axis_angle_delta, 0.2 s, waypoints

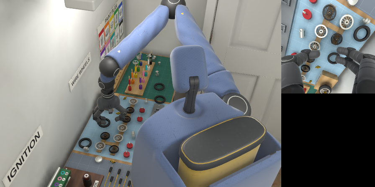R 500 121 75, 0 -1 -100, 34 94 -1, 44, tips 0 -34 159, 15 32 160, -15 32 160. Base. Camera -551 519 1249, 66 -36 -66, -47 -88 1

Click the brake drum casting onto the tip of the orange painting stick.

position: -3.9 3.8 -0.6; rotation: 0.66 0.74 0.12 0.4; thumb: 0.0 -0.1 0.0; index: 0.0 0.0 0.0; middle: 0.0 -0.1 0.0
base: 0.0 0.0 0.0
